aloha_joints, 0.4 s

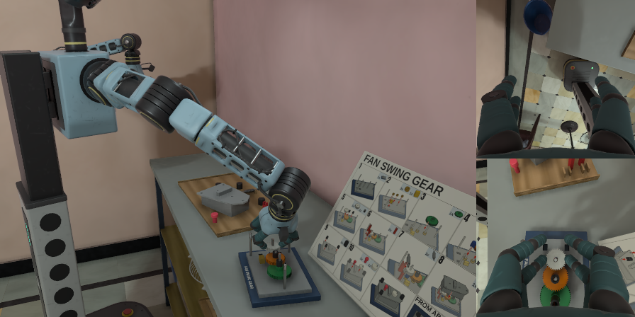R joints 34 91 -80 52 156 -76 -38, 299 -605 79, 25 53 -81, 90 -43 0, 25, tips 19 -20 131, 19 21 131, -19 22 131, -19 -21 131. L joints 114 89 -96 129 -78 103 -48, 342 333 298, 0 0 -100, 0 -100 0, 112, tips 19 66 131, 19 -66 131, -19 -66 131, -19 66 131. Torso joints 742. Base. Camera -240 -1246 555, 54 78 -31, 82 -57 -1
[1.984, 1.550, -1.672, 2.253, -1.362, 1.806, -0.843, 1.00, 0.019, 0.066, 0.131, 0.019, -0.066, 0.131, -0.019, -0.066, 0.131, -0.019, 0.066, 0.131, 0.600, 1.583, -1.388, 0.908, 2.724, -1.318, -0.657, 0.22, 0.019, -0.020, 0.131, 0.019, 0.021, 0.131, -0.019, 0.022, 0.131, -0.019, -0.021, 0.131, 0.742, 0.000, 0.000, 0.000]

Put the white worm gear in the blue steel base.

[1.984, 1.550, -1.672, 2.253, -1.363, 1.806, -0.844, 1.00, 0.019, 0.066, 0.131, 0.019, -0.066, 0.131, -0.019, -0.066, 0.131, -0.019, 0.066, 0.131, 0.600, 1.582, -1.388, 0.908, 2.723, -1.315, -0.657, 0.33, 0.019, -0.028, 0.131, 0.019, 0.028, 0.131, -0.019, 0.012, 0.127, -0.019, -0.013, 0.127, 0.743, 0.000, 0.000, 0.000]
